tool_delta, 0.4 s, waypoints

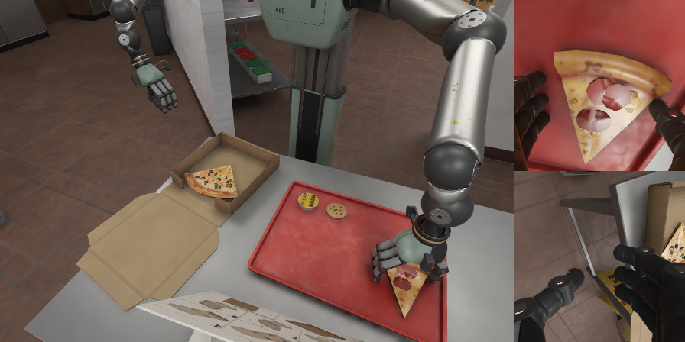R -338 510 914, 34 90 -25, 73 -43 -53, 29, tips 0 -25 145, 23 23 146, 0 22 146, -23 22 147. L 318 623 334, 0 100 0, 98 0 -20, 101, tips 0 60 145, 23 -59 146, 0 -59 147, -23 -59 146. Base. Camera 1526, -2 67 74, 100 3 0

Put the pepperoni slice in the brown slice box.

R500500500500500500501t500499500i500500500m500500500r500500500 L500499501500500500492t500494500i500506500m500505500r500506500 B500500500
